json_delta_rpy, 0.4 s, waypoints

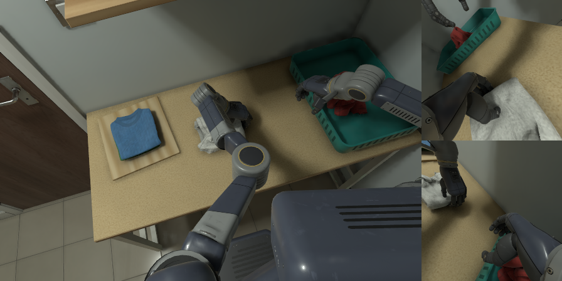R 501 -261 963, 0 0 -100, 97 26 0, 51, tips 15 14 124, 21 80 125, 4 80 125, -13 81 121, -28 82 110. L 569 -41 818, 1 4 -100, 6 100 4, 36, tips 15 -22 123, 21 -71 124, 4 -75 124, -13 -72 122, -28 -74 109. Base. Camera 86 115 1687, 46 -4 -88, -26 -96 -9

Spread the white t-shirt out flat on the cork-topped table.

{"right": {"position": {"x": 0.4, "y": -0.3, "z": -0.1}, "thumb": {"thumb_x": 0.1, "thumb_y": -0.2, "thumb_z": 0.0}, "index": {"index_x": 0.0, "index_y": -0.1, "index_z": 0.0}, "middle": {"middle_x": 0.0, "middle_y": 0.1, "middle_z": 0.0}, "ring": {"ring_x": 0.0, "ring_y": 0.2, "ring_z": 0.0}, "little": {"little_x": 0.1, "little_y": -0.5, "little_z": 0.0}}, "left": {"position": {"x": -0.5, "y": -1.4, "z": -2.9}, "rotation": {"roll": -0.5, "pitch": 0.2, "yaw": -0.1}, "grip": 0.04, "thumb": {"thumb_x": 1.4, "thumb_y": -16.2, "thumb_z": -2.3}, "index": {"index_x": 0.0, "index_y": 8.1, "index_z": -0.5}, "middle": {"middle_x": 0.0, "middle_y": 6.0, "middle_z": 0.0}, "ring": {"ring_x": 0.0, "ring_y": 4.9, "ring_z": 0.0}, "little": {"little_x": 0.0, "little_y": 4.9, "little_z": 0.0}}, "base": {"forward": 0.1, "left": 0.0, "turn_left": 0.0}}
